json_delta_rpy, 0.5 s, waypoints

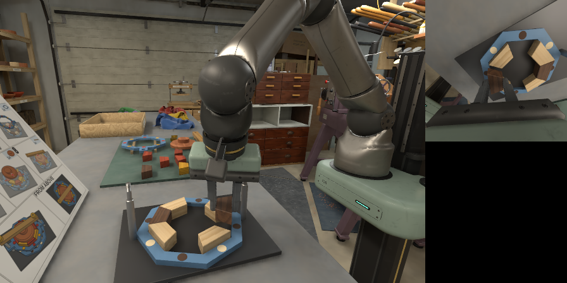R 532 163 71, -9 -25 -97, 95 -33 0, 29. Base. Camera 646 517 293, -24 -93 -27, -97 24 1

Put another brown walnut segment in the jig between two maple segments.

{"arm": {"position": {"x": 0.4, "y": -1.1, "z": -12.3}, "grip": 0.16}, "base": {"forward": 0.1, "left": 0.4, "turn_left": 0.0}}
